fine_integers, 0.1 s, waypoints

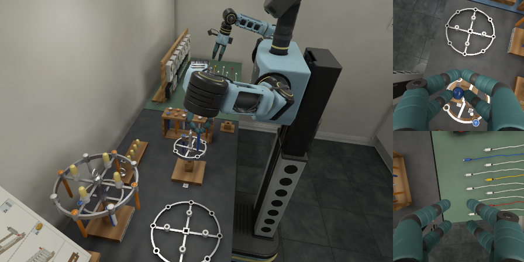R 302 -442 351, 20 -2 -98, -10 -100 0, 22, tips 18 -19 131, 19 19 131, -19 19 131, -19 -19 131. L 300 202 305, -11 40 -91, 96 26 0, 0, tips 19 9 128, 19 -5 127, -19 -15 130, -19 15 130. Base. Camera 215 909 854, 11 -78 -61, -98 -17 4
30208,-44181,35105,31136,-1540,3108,2194,1835,-1879,13083,1857,1935,13118,-1857,1946,13105,-1857,-1883,13110,30021,20169,30522,-16865,-22065,-3689,0,1857,915,12822,1857,-484,12691,-1857,-1548,13000,-1857,1494,13022,0,0,0

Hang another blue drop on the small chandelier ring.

30202,-44200,35102,31133,-1541,3110,2206,1833,-1906,13084,1857,1916,13110,-1857,1916,13098,-1857,-1948,13112,29854,21562,29066,-16967,-21936,-3811,0,1857,815,12785,1857,-303,12562,-1857,-505,12596,-1857,473,12664,-46,15,1
